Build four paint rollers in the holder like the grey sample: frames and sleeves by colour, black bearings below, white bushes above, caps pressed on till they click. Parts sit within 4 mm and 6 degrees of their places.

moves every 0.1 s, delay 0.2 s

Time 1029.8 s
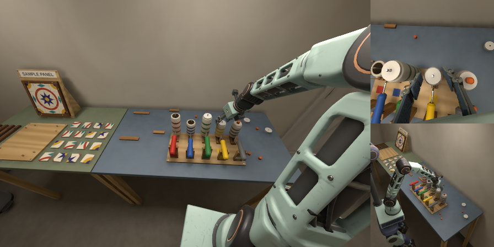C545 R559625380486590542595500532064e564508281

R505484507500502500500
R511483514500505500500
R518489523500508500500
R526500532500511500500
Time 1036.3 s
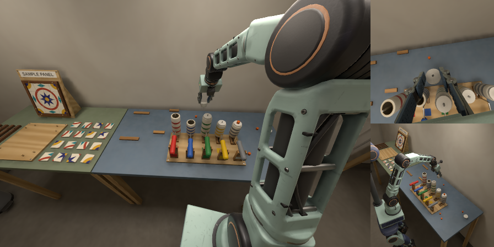C545 R528604401496590544599500510040e545509290

R450494479499491500500
R452494478499491500500
R452495477500492500500
R458495479500493500500
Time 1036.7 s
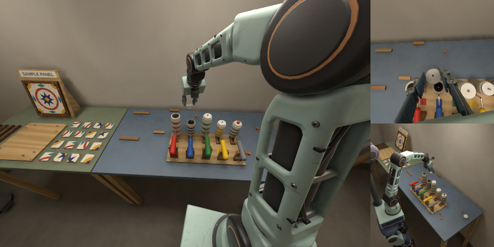C545 R507602391491590542597499523040e540507284

R470496485500495501500
R482498491499497501500
R492499496
R497500499
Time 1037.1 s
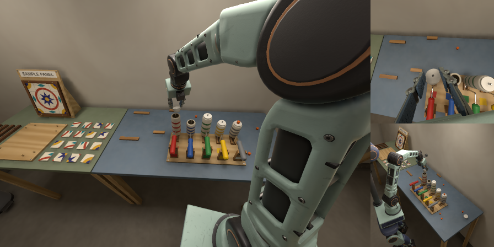C545 R491600383487590542595499531040e537506280

hold
hold
R500494501499500500500
R500489502498500500500
R501492502
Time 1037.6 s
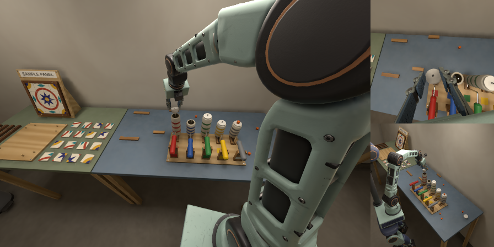C545 R490600382486590541595500532040e537506280

R501498501
R500500500
hold
R500501500501500500500
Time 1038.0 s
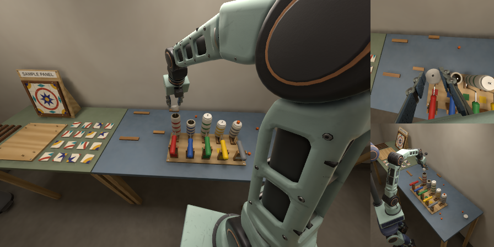C545 R490597383486591539595501532040e537506281

R500507499505500501500
R501512497510500503500
R502514496511500503500
R501514496509500503500
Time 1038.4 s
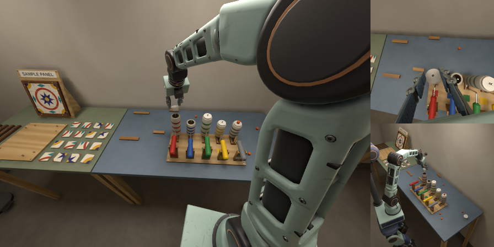C545 R490598383486590542595500532040e537505279

R500514498505499502500
R500513499
R502517499
R501518501
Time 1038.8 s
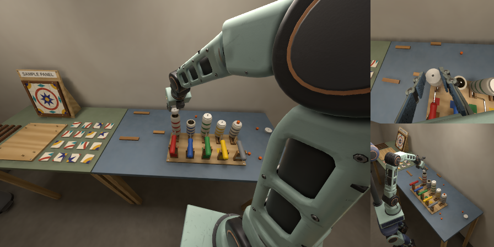C545 R490603382481582554595500532040e538504275

R501518499
R501521498
R500517501
R500497500500500500500
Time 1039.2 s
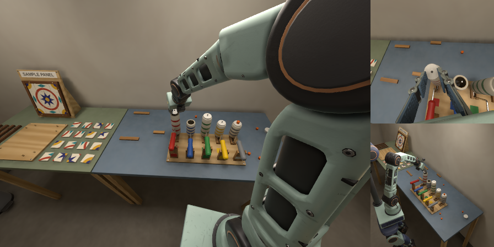C545 R490608382481581555594500533033e537504277

R500489501
hold
hold
hold
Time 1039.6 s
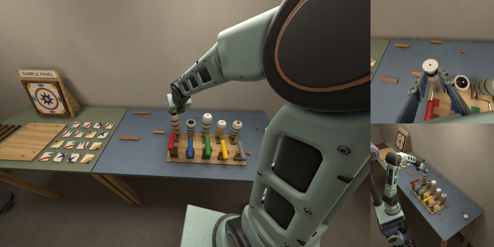C545 R490609381481581555594500533033e537504277

hold
R500500500
hold
hold
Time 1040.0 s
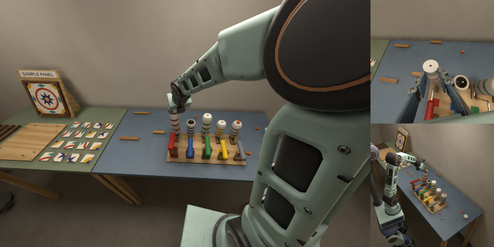C545 R490609381481582554594500533033e537505277

hold
hold
R501500497
R502500494
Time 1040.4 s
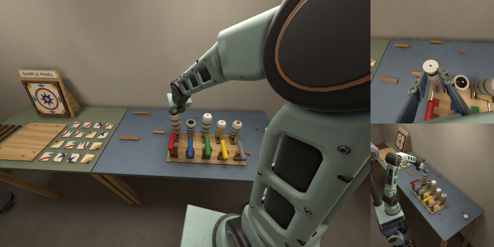C545 R490609381481582554594500533033e537504277

R502500493
R502500493
R502500493
R502499494
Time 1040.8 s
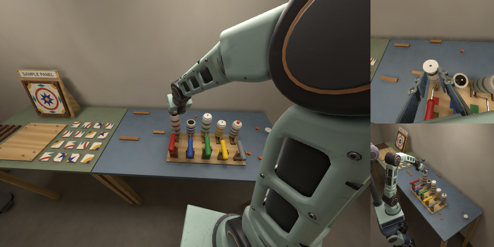C545 R491609379481582554594500533033e537504275

R502499494
R503500493
R503500493
R502500494
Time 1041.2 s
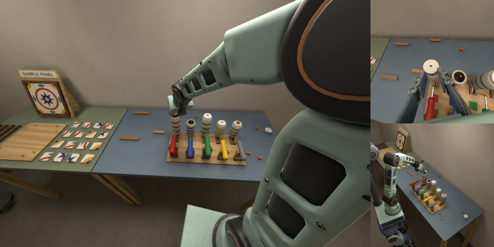C545 R492609376481582554594500533033e538503272

R501500496
hold
hold
hold
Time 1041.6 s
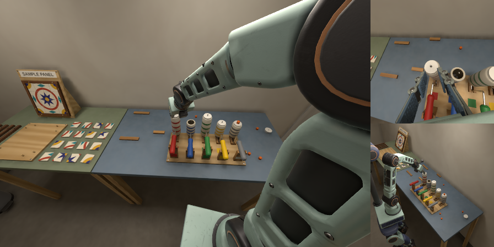C545 R493609374481582555594500533033e539503270

R511497503499502500500
R524493507499505500500
R537493512498508501500
R546496514497509501500
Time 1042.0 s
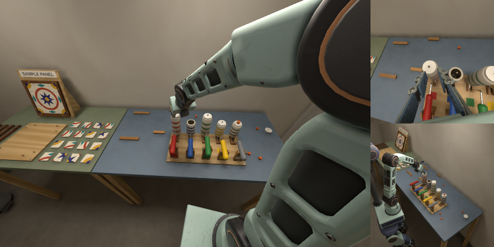C545 R496608375482582554595500531033e539502270

R551498515497510501500
R552498514497510500500
R552498513497510500500
R553499513497511500508
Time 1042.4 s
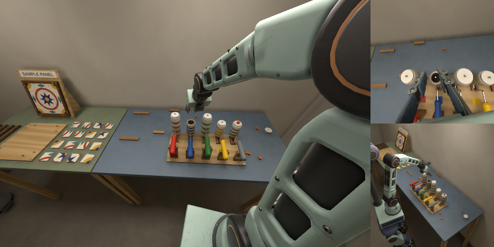C545 R516606381488584553598503517033e542502270

R555500512497511500500
R554500512497511501515
R553499511497511501500
R554500509497511500506
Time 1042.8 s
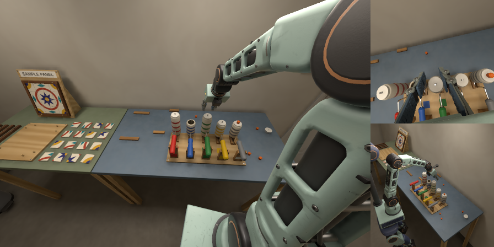C545 R536605386495586550600504504040e546503274

R554500509498510500500
R554501508498511500508
R554501507497511500500
R554501507497510500509
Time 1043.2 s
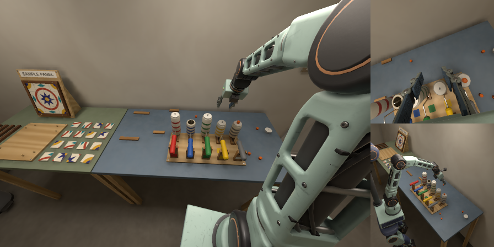C545 R562605392502589546599505486056e550505279

R554501506497510500500
R555502505497511500508
R553504505497511500500
R553506504498511500500
